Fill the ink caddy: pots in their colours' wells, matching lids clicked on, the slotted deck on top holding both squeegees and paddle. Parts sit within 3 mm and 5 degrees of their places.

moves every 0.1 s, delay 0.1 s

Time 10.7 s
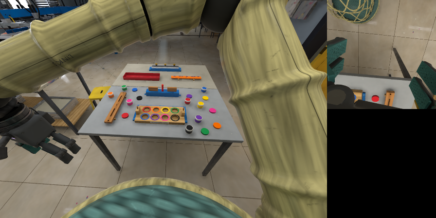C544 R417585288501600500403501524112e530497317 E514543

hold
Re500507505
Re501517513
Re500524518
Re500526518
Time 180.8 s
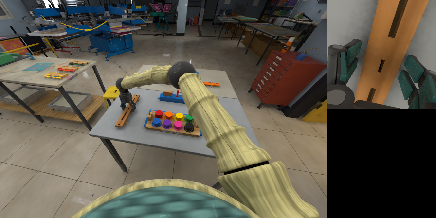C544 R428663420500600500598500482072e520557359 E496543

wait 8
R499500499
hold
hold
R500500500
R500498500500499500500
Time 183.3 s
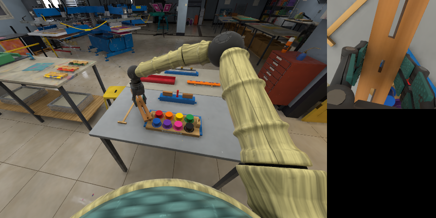C544 R459636407500600501589500546055e556531357 E496543

R544495483499482499500
R544497483499481499500
R544499482499481499500
R544500482500481499500
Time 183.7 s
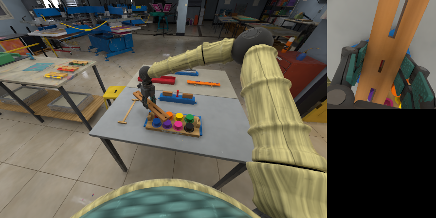C544 R477634400500600500573500569055e576528354 E496543

R544500482500481500500
R543501482499482500500
R543503483499482499500
R543505483500482499500
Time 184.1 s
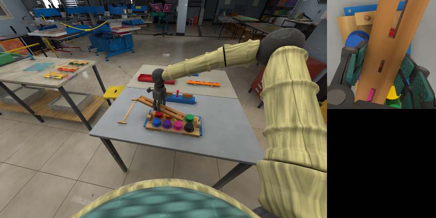C544 R496634392499600500551500586055e596528348 E496543

R542506483500481499500
R541507483500482499500
R533508486499485500500
R523509491499489500500
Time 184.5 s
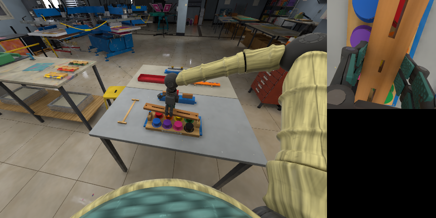C544 R514637385500600501525499597055e613530341 E496543

R511506495500494499500
R503501498
hold
hold
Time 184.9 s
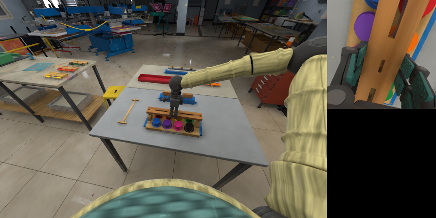C544 R519640383500600500517500598055e619532339 E496543

R500503500
R500507501500501500500
R500512500
R500515500
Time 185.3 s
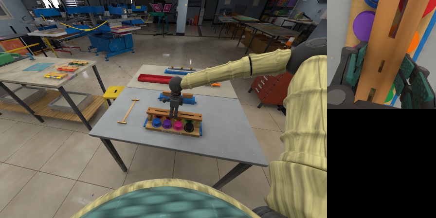C544 R519642383500600500518500598055e619532339 E496543

R499517500
R499515500
R500509500
hold
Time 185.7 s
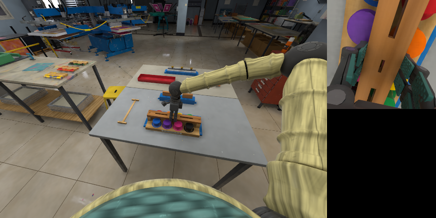C544 R519649383500600500518500598055e617536341 E496543

hold
R500501499500500500513
hold
hold
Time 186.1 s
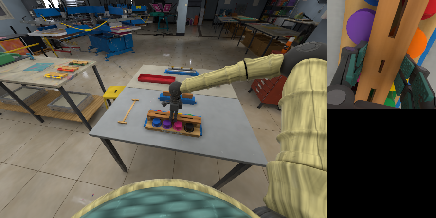C544 R519649383500600500518500598059e617536341 E496543

R499499500
hold
hold
hold
R500488500
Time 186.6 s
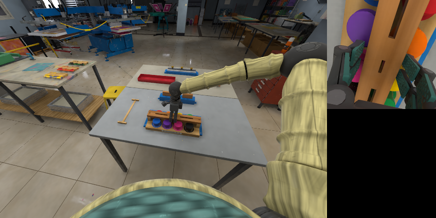C544 R519649383500600500518500598068e617536342 E496543

R500477501
R498475508
R497482518500500500474
R495488533
